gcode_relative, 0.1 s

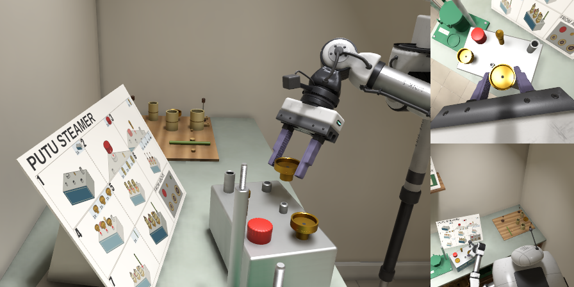R 543 354 174, 33 43 -84, 80 -60 0, 50. Camera 585 1030 473, 13 -92 -37, -99 -16 6

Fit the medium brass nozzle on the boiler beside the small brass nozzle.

G91 G1 X0.0 Y4.4 Z-0.3 A0.0 B0.0 C0.0 S44.6
